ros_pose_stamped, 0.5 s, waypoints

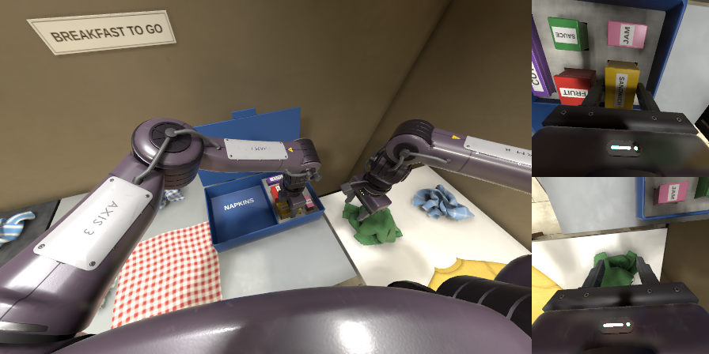R 365 -341 142, 0 0 -100, 99 17 0, 57. L 436 -143 73, 0 0 -100, -98 -19 0, 59. Base. Head -8 52. Camera 130 -14 669, 61 -8 -79, -14 -99 0
right_pose: {position: {x: 0.3645, y: -0.3409, z: 0.1419}, orientation: {x: -0.644, y: -0.765, z: -0.001, w: 0.001}}
right_gripper: {position: 0.0572}
left_pose: {position: {x: 0.4356, y: -0.1434, z: 0.0725}, orientation: {x: -0.770, y: 0.638, z: 0.000, w: 0.001}}
left_gripper: {position: 0.0586}
base: {forward: 0.0000, left: 0.0000, turn_left: 0.000}
head: {pan: -0.139, tilt: 0.906}

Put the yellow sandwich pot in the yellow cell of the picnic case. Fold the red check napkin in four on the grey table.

right_pose: {position: {x: 0.3531, y: -0.3346, z: 0.1400}, orientation: {x: -0.648, y: -0.762, z: -0.001, w: 0.003}}
left_pose: {position: {x: 0.4358, y: -0.1434, z: 0.1048}, orientation: {x: -0.770, y: 0.638, z: 0.000, w: 0.000}}
base: {forward: -0.0002, left: 0.0001, turn_left: 0.000}
